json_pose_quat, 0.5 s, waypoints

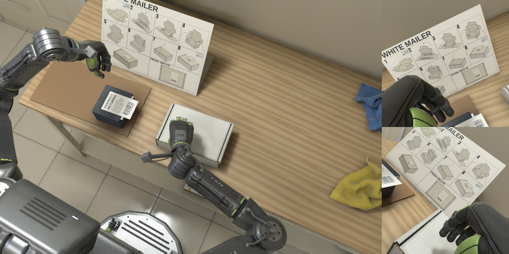R 472 -10 920, 18 21 -96, 87 43 25, 34, tips 15 22 125, 21 71 125, 4 72 125, -13 72 121, -28 74 109. L 494 239 1109, -13 -27 -95, -98 -13 17, 13, tips 15 -31 124, 21 -60 125, 4 -59 125, -12 -56 122, -27 -59 109. Base. Camera 126 -263 2058, 32 18 -93, 48 -88 0
{"right": {"position": [0.472, -0.010, 0.920], "rotation": [0.020, 0.516, 0.846, 0.137], "gripper": 0.034, "thumb": [0.015, 0.022, 0.125], "index": [0.021, 0.071, 0.125], "middle": [0.004, 0.072, 0.125], "ring": [-0.013, 0.072, 0.121], "little": [-0.028, 0.074, 0.109]}, "left": {"position": [0.494, 0.239, 1.109], "rotation": [0.146, 0.750, -0.644, 0.041], "gripper": 0.013, "thumb": [0.015, -0.031, 0.124], "index": [0.021, -0.060, 0.125], "middle": [0.004, -0.059, 0.125], "ring": [-0.012, -0.056, 0.122], "little": [-0.027, -0.059, 0.109]}, "base": [0.000, 0.000, 0.000]}

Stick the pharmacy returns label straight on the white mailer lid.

{"right": {"position": [0.482, 0.031, 0.923], "rotation": [0.006, 0.374, 0.900, 0.224], "index": [0.021, 0.071, 0.126], "middle": [0.004, 0.071, 0.126]}, "left": {"gripper": 0.000, "thumb": [0.015, -0.039, 0.124], "index": [0.021, -0.051, 0.125], "middle": [0.004, -0.051, 0.125], "ring": [-0.012, -0.051, 0.122], "little": [-0.028, -0.052, 0.109]}}
